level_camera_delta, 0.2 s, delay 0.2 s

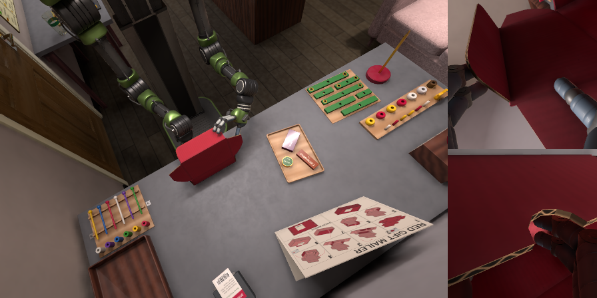R -185 1004 428, 60 80 -2, 64 -46 62, 24, tips 0 -21 146, 12 20 146, -12 20 147. L -97 835 435, -62 6 -78, 43 86 -28, 75, tips 0 44 146, 12 -50 147, -12 -46 146. Base. Camera 1813, -10 91 41, 99 11 0

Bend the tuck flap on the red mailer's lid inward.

R499510500502500501525t500476503i500500501m500500500 L511524477515499516504t500506499i500506500m500500500 B500500500
